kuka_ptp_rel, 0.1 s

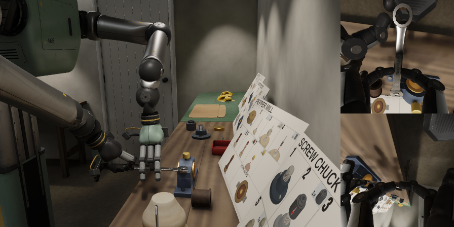R joints 62 54 -118 126 -8 -35 -53, 357 -80 75, 30 50 -81, -95 14 -27, 4, tips 0 -12 129, 23 102 129, 0 10 130, -23 101 131. L joints 81 3 -114 90 -60 -13 88, 452 -59 77, 7 -9 -99, -4 100 -9, 11, tips 0 16 129, 23 -78 145, 0 -13 132, -23 -78 145. Torso joints 916. Base. Camera 676 -868 435, -20 96 -21, 98 19 -4

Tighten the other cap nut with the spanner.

R: PTP_REL {A1 0.01, A2 0.06, A3 -0.02, A4 0.00, A5 0.03, A6 0.07, A7 -0.04}
R: GRIP(7.9)
L: PTP_REL {A1 -0.02, A2 -0.09, A3 0.03, A4 -0.03, A5 -0.06, A6 -0.01, A7 0.07}
L: GRIP(0.0)
